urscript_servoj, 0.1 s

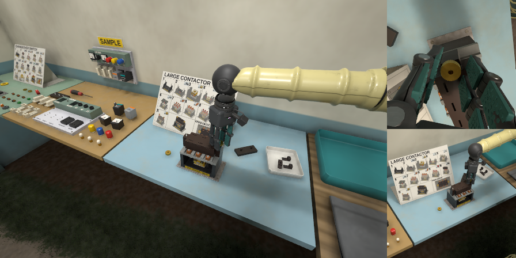R joints 109 24 83 110 -73 -85 -144, 619 73 161, 0 0 -100, -74 67 0, 34. Torso joints 567. Base. Camera 133 25 580, 76 23 -60, 29 -96 0
servoj([1.9104, 0.4182, 1.4468, 1.9174, -1.2774, -1.4836, -2.5112])
rq_move(178)
set_torso([0.567])
set_base([0.000, 0.000, 0.0000])

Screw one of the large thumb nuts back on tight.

servoj([1.9115, 0.4181, 1.4444, 1.9175, -1.2770, -1.4818, -2.4245])
rq_move(216)
set_base([0.000, 0.000, -0.0003])
